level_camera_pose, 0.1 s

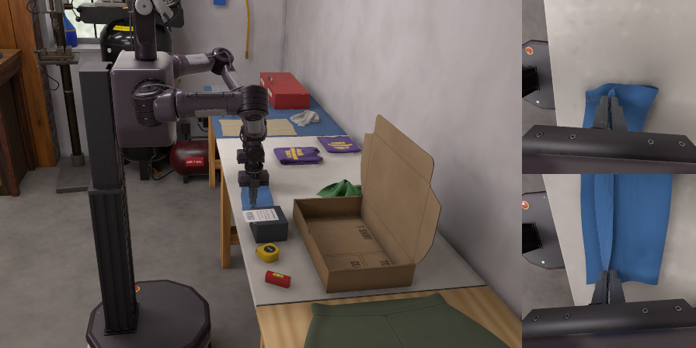R 2 873 1574, 0 100 0, 98 0 17, 2. L -12 873 1779, 0 100 0, 99 0 17, 3. Base. Camera 902, 2 43 90, 100 -4 0
R501718643500600500598500517002 L497718695500600500599500517003 B500500500

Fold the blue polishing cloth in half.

R499720643500600500598500517001 L496720695500600501598500517001
